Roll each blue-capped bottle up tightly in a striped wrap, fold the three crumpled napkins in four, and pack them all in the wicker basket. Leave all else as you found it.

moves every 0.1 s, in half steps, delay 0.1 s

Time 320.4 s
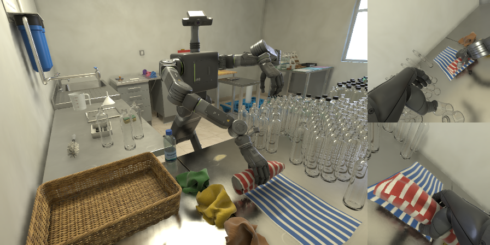C522 R573635418504600494551493414045t518515624i521576625m504574625r487575622l472578609e492552469 L601559485500600500463500593046t515484625i521423625m504422626r487422622l472420609e637527571

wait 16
Ri500479495
hold
hold
hold
hold
hold
hold
hold
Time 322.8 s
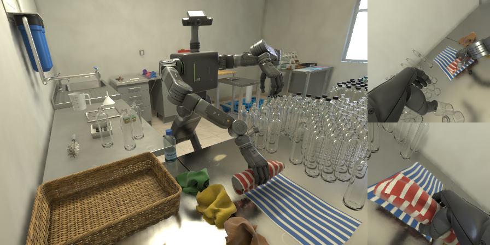C522 R573635418504600494551493414045t518515624i521575625m504574625r487575622l472578609e492552469 L601559485500600500463500593046t515484625i521423625m504422626r487422622l472420609e637527571

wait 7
R495484503498502502500
R490472502498504502500e495482495
R482458502500506500500i499480496e484472489
R478448500500508500500e475468489
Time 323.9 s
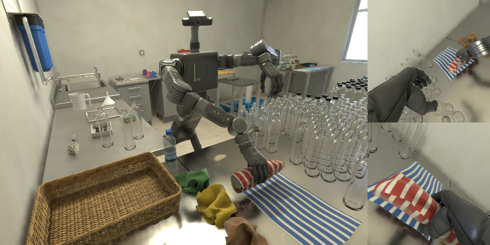C522 R571633418503600494549493413045t518515624i521575625m504574625r487575622l472578609e492551469 L601559485500600500463500593046t515484625i521423625m504422626r487422622l472420609e637527571

R471442500500510500500e471468488
R469434498500512500500e469466488
R465436499500514500500e467462490
R463438499500516502500e470462494
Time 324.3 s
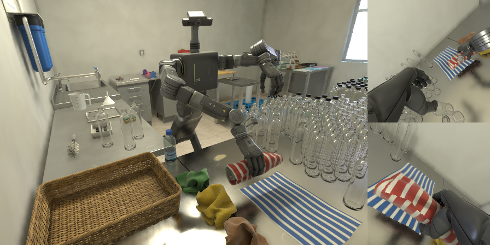C522 R566622417503600494542493410045t518515624i521576625m504574625r487575622l472578609e485544466 L601560485500600500463500593046t515484625i521423625m504422626r487422622l472420609e637528571

R459438498500518502500e468468494
R456442497500518502500e467468497
R450450496500520502500e465476497
R447454492500522500500e467476498
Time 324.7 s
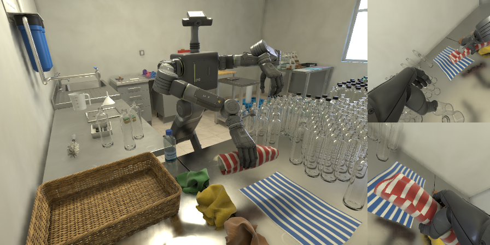C522 R557612416502600493531493405045t518515624i520576625m504574625r487575622l472578609e478538465 L601559485500600500463500593046t515484625i521423625m504422626r487422622l472420609e637528571

R444466493500524500500e469486498
R445470491500526500500e474484501
R445476491500528502500e480492500
R449474488500528502500e480488502
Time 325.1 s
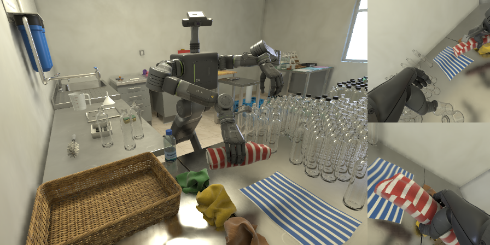C522 R546606414501600493514493401044t518515624i520575625m504574625r487575622l472578609e470535465 L601559485500600500463500593046t515484625i521423625m504422626r487422622l472420609e637528571

R447484490500526502500e480494502
R451478490498526500500e482490502
R449482490498526502500e486494501
R449486492500526502500e486500501
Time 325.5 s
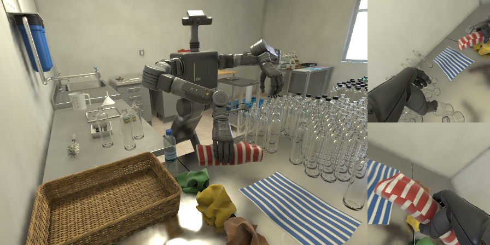C522 R536603411500600493496493400045t518515624i520575625m504574625r487575622l472578609e465532465 L601560485500600500463500593046t515484625i521423625m504422626r487422622l472420609e637527571

R449478488500526500500e486496501
R449482490500526500500e482492504
R445486489500528502500e482494504
R447488490500528502500e484496503
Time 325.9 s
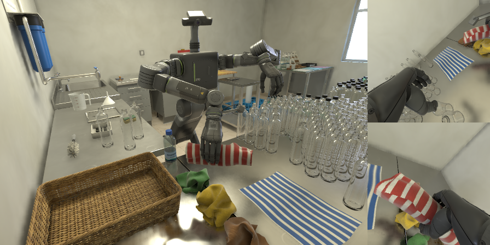C522 R525601409499600493478493403044t518515624i520575625m504574625r487575622l472578609e461532466 L601559485500600500463500593046t515484625i521423625m504422626r487422622l472420609e637527571

R443492491500526502500e480498504
R441488490500526500500
R439486490500526500500
R435492493500528502500
